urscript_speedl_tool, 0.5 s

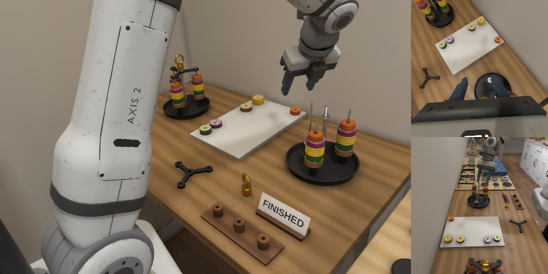R 189 315 704, -11 87 48, 98 0 22, 54. Base. Camera 1393, -6 52 85, 99 11 0

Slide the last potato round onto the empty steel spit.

speedl(in_tool([0.152, -0.018, 0.207, 0.18, 0.00, -0.31]), a=5)
rq_move(129)
set_base([0.000, 0.000, 0.000])
